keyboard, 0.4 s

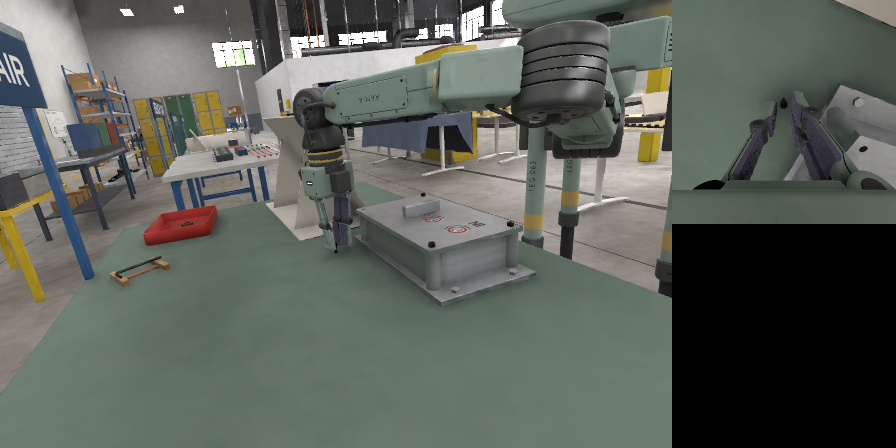R -31 249 681, 0 100 0, 79 0 62, 18. Base. Camera 1139, -4 30 95, 99 12 0

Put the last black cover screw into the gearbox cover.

> x18
